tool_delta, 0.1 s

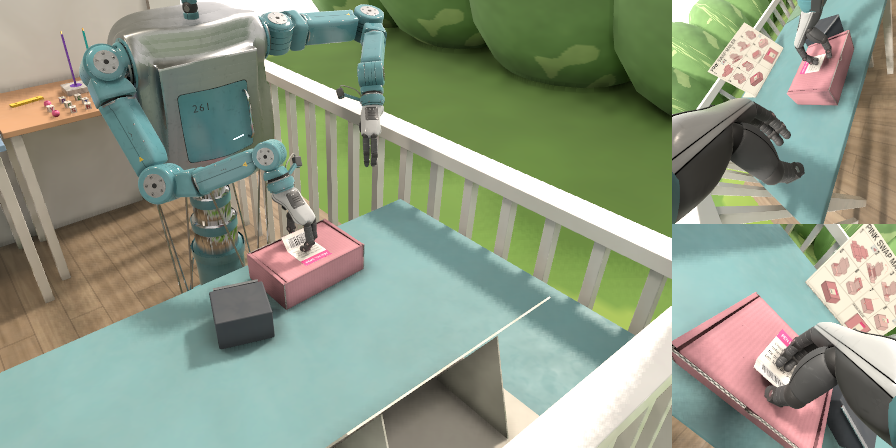R -100 778 1119, -9 99 11, 66 14 -74, 32, tips 15 21 124, 21 65 124, 5 70 124. L 76 685 1377, 0 100 0, -5 -1 100, 40, tips 15 -19 124, 21 -75 125, 4 -74 125. Base. Camera 1628, -1 55 84, 100 2 0

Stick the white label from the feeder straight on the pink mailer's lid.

R501502503499500500468t503528491i499484494m500492497 L500500500500500500501t500500500i500500500m500500500 B500500500
